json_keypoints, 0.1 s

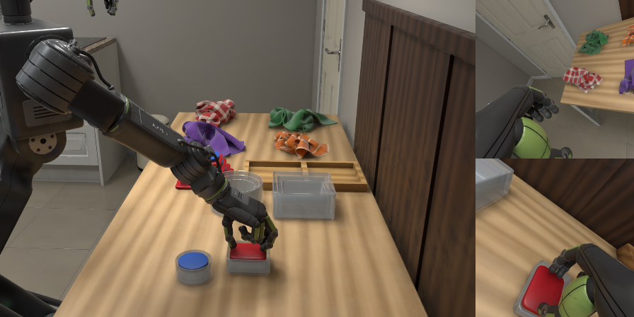R 247 -579 54, 7 4 -100, 74 -68 2, 47, tips 15 16 124, 24 78 125, 7 78 125, -10 40 66, -21 39 60. L 397 370 446, 0 0 -100, -100 0 0, 55, tips 15 -12 124, 21 -82 126, 4 -82 125, -12 -83 122, -27 -84 109. Base. Camera -322 -1259 591, 58 73 -37, 78 -62 0
{"right": {"points": [238.3, -583.4, 174.0, 222.0, -555.7, 53.6, 271.5, -601.3, 55.2], "thumb": [15.2, 15.7, 124.4], "index": [23.9, 77.8, 125.3], "middle": [6.8, 78.3, 125.3], "ring": [-9.7, 39.8, 66.2], "little": [-20.9, 38.7, 59.7]}, "left": {"points": [396.8, 370.3, 566.2, 359.2, 370.3, 446.3, 434.2, 370.2, 446.2], "thumb": [15.0, -11.8, 124.1], "index": [20.9, -81.9, 125.7], "middle": [4.1, -81.7, 125.4], "ring": [-12.4, -82.7, 121.6], "little": [-27.4, -84.4, 109.2]}, "base": [0.0, 0.0, 0.000]}

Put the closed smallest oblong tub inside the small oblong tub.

{"right": {"points": [236.3, -584.7, 173.1, 220.6, -556.5, 52.8, 270.2, -601.3, 54.4], "thumb": [14.9, 15.7, 124.4], "index": [23.8, 77.7, 125.0], "middle": [6.8, 77.6, 125.3], "ring": [-9.8, 39.9, 66.4], "little": [-20.7, 38.6, 59.6]}, "left": {"points": [397.2, 370.2, 566.2, 359.5, 370.0, 446.3, 434.4, 370.0, 446.1], "thumb": [15.1, -11.6, 124.2], "index": [20.9, -82.1, 125.7], "middle": [4.1, -81.5, 125.4], "ring": [-12.4, -82.5, 121.6], "little": [-28.0, -85.0, 109.4]}, "base": [-0.1, 0.0, 0.000]}
